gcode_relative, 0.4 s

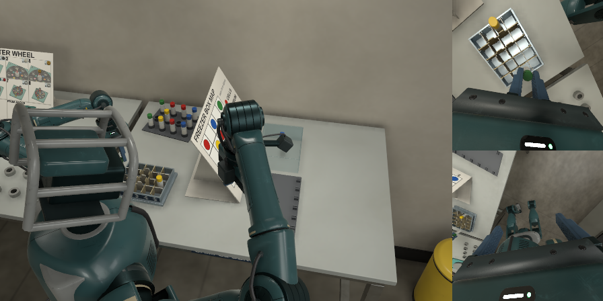R 328 -128 447, 0 0 -100, 0 -100 0, 110. L 192 455 133, 1 -28 -96, -100 -5 0, 19. Base. Camera 37 -637 1122, 33 66 -68, 88 -47 -2

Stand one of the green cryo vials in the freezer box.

T2 G91 G1 X0.2 Y1.1 Z-40.8 A0.5 B0.0 C0.0 S12.7
